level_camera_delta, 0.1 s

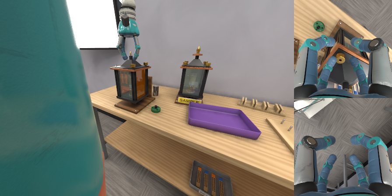R 344 -21 -261, 1 100 -1, 73 -1 -69, 41, tips 0 -27 123, 27 0 123, 0 27 123, -27 0 123. L -73 11 461, -1 100 1, -66 0 -75, 41, tips 0 27 123, 27 0 123, 0 -27 124, -27 0 123. Base. Head 57 24. Camera 1074, 0 41 91, 100 0 0

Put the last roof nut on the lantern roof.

R501500499500500500499t500500500i500500500m500500500 L502500500500500500499t500500500i500500500m500500500r500500500 B518500462
